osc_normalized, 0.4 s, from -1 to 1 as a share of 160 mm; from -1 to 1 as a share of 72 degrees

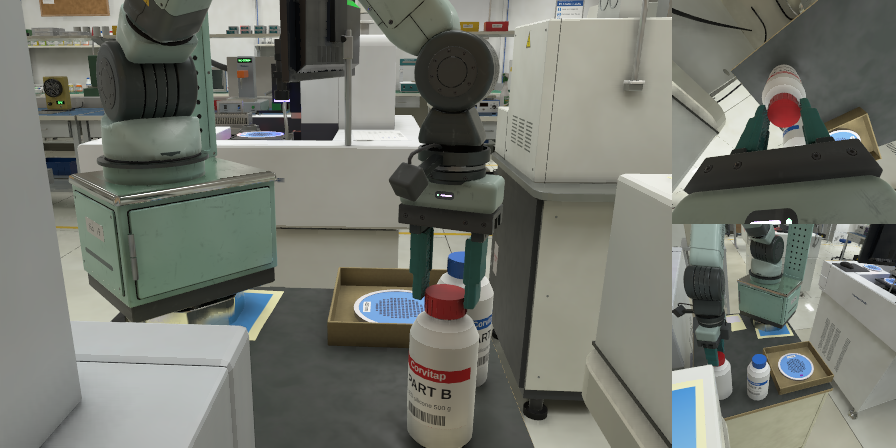R 487 73 176, 0 0 -100, -92 -38 0, 44. Camera 829 -372 410, -73 62 -28, 65 76 -1

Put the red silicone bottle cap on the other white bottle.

[0.002, -0.002, 0.006, 0.000, 0.000, 0.000, -0.24]
